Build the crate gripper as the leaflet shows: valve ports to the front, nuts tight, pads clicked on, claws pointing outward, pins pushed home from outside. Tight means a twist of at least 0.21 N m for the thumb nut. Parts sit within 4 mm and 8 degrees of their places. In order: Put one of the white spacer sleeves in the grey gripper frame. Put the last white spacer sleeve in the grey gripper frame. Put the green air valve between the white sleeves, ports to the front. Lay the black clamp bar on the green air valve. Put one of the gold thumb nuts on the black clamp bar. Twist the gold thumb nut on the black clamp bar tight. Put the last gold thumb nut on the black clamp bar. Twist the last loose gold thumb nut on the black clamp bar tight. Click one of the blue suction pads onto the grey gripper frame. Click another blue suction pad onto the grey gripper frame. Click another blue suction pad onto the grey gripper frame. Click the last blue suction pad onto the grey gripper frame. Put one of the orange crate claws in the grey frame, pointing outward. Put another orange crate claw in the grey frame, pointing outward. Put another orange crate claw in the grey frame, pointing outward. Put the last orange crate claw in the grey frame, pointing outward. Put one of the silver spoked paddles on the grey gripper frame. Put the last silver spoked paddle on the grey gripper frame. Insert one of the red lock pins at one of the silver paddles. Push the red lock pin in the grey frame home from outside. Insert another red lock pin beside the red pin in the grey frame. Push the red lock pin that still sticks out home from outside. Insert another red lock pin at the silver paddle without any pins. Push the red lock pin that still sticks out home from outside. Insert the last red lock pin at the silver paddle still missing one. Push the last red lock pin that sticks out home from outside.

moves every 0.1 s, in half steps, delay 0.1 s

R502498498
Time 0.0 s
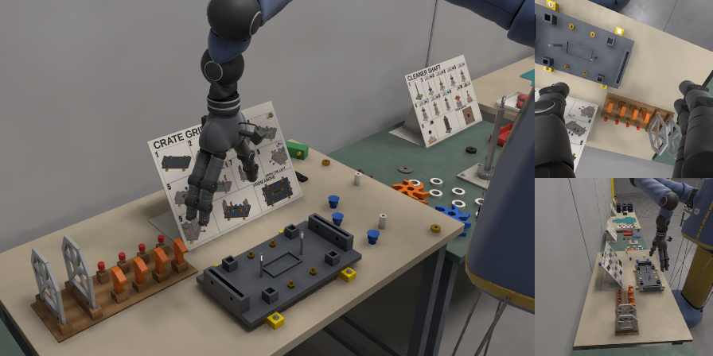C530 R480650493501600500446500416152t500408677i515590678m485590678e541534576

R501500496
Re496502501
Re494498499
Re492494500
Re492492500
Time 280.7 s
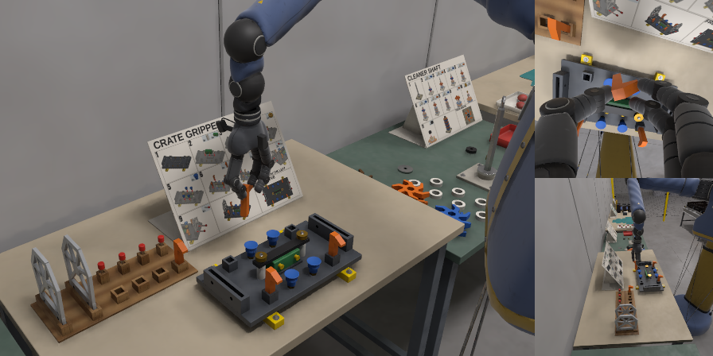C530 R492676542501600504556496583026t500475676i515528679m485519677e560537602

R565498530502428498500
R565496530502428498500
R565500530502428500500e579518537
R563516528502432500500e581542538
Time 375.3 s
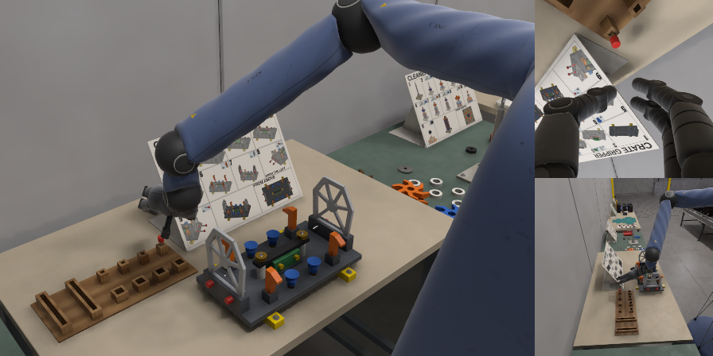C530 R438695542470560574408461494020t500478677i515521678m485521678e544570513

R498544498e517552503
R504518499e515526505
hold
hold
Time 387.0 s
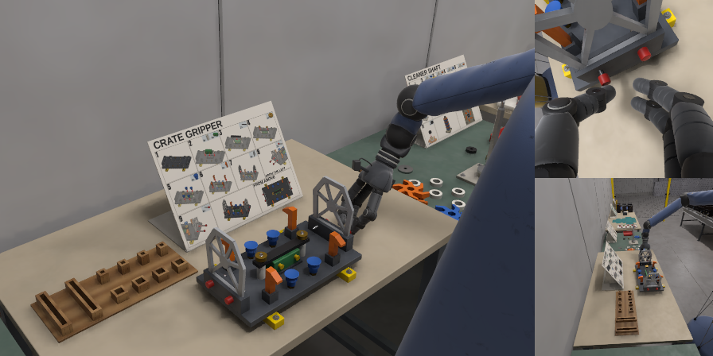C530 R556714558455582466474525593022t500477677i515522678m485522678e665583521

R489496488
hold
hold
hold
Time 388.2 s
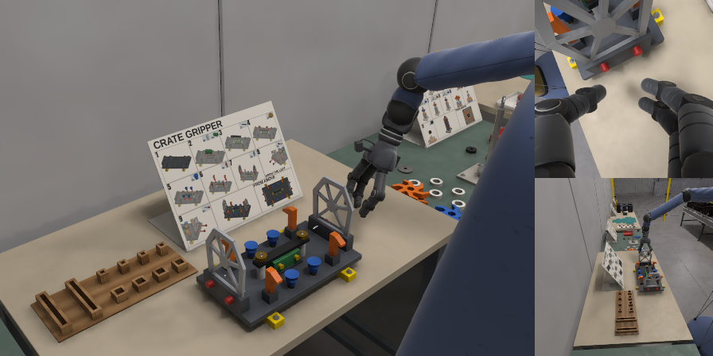C530 R562698563465590475477518596049t500463677i515534678m485534678e669574521

R515406513512500481500
R512434508507500486500
R505464503
hold
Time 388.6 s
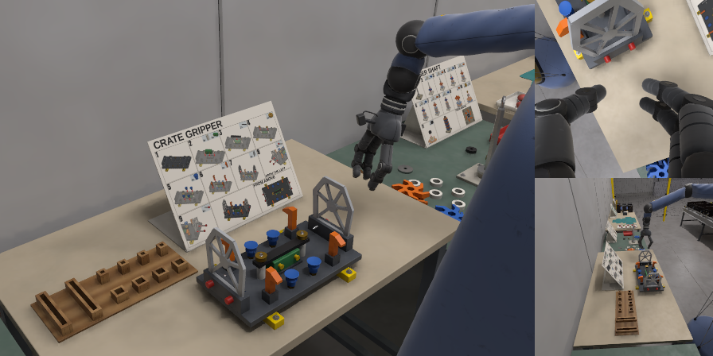C530 R566682566475595482479512597050t500463677i515535678m485535678e671565520

hold
hold
hold
hold
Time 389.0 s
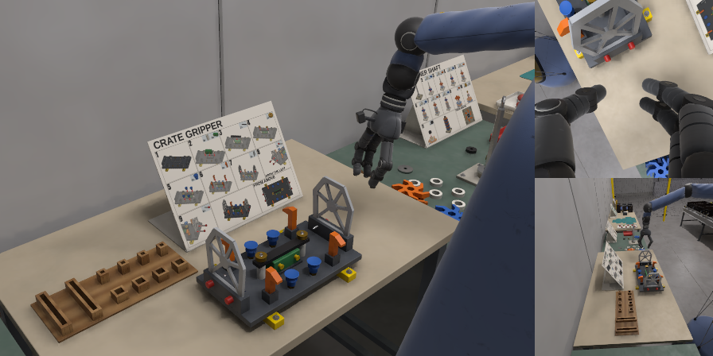C530 R566681566476595482478513597050t500463677i515535678m485535678e671565520

hold
hold
hold
hold
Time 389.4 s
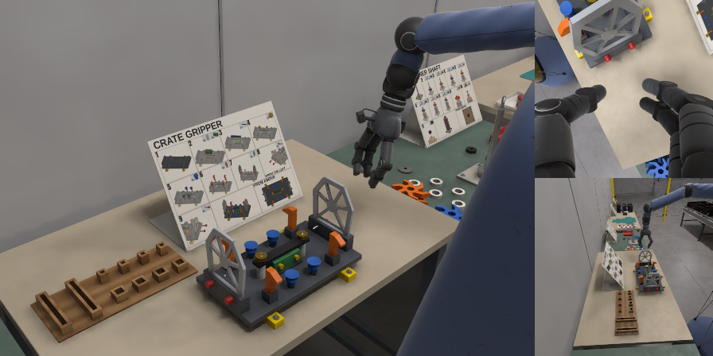C530 R566681566476595482478513597050t500463677i515535678m485535678e671565520

hold
hold
hold
hold
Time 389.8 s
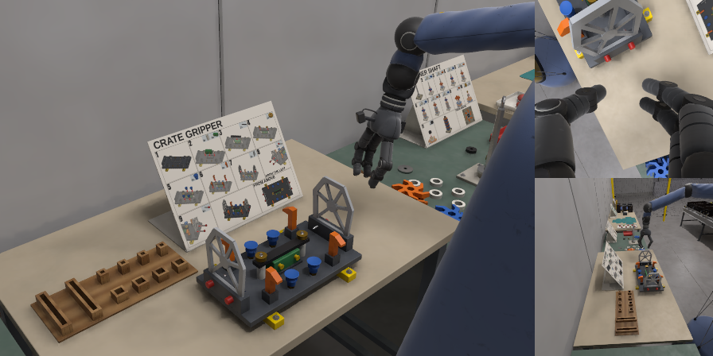C530 R566681566476595482478513597050t500463677i515535678m485535678e671565521

done
